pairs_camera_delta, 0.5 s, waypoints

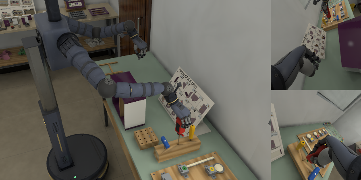R 260 176 1348, 6 78 62, 76 36 -53, 27, tips 15 23 125, 21 58 124, 3 73 127, -12 70 122, -27 66 109. L 29 -226 1689, -3 78 62, -80 -39 46, 0, tips 12 -38 119, 25 -48 125, 3 -48 124, -10 -42 58, -22 -41 52. Base. Camera 2086, 1 -78 -63

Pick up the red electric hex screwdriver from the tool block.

R: position x=+0 y=+7 z=+5 rotation rx=-0.1 ry=+0.0 rz=+0.0 grip=-16 thumb thumb_x=+1 thumb_y=+27 thumb_z=-8 index index_x=+0 index_y=+3 index_z=+1 middle middle_x=+2 middle_y=-20 middle_z=-7 ring ring_x=+0 ring_y=-5 ring_z=-1 little little_x=+2 little_y=-2 little_z=+0 | L: position x=-1 y=+0 z=+0 thumb thumb_x=+3 thumb_y=-21 thumb_z=-10 index index_x=-3 index_y=+11 index_z=-5 middle middle_x=+0 middle_y=+11 middle_z=-7 ring ring_x=-1 ring_y=-1 ring_z=-2 little little_x=+0 little_y=-2 little_z=-2 | base forward=+0 left=+0 turn_left=+0.0
